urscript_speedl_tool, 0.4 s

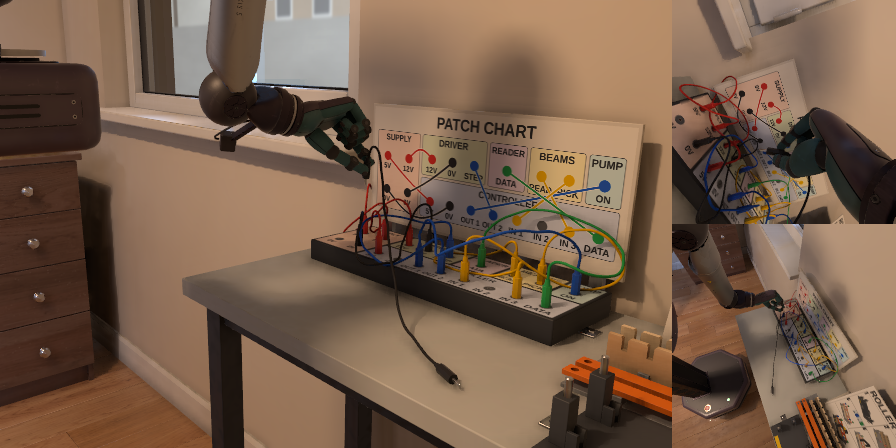R 44 149 966, 72 70 2, 42 -46 79, 1, tips 15 35 125, 16 57 127, 7 44 66, -10 41 59, -21 40 53. Base. Camera 332, 0 25 97, 100 -1 0

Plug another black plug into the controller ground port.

speedl(in_tool([-0.007, -0.020, 0.096, 0.47, -0.32, -0.43]), a=5)
rq_move(255)
set_thumb([0.002, 0.013, -0.006])
set_index([0.001, -0.013, -0.005])
set_middle([0.000, 0.001, -0.003])
set_ring([0.000, 0.002, -0.003])
set_little([0.000, 0.000, 0.000])
set_base([0.000, 0.000, 0.000])
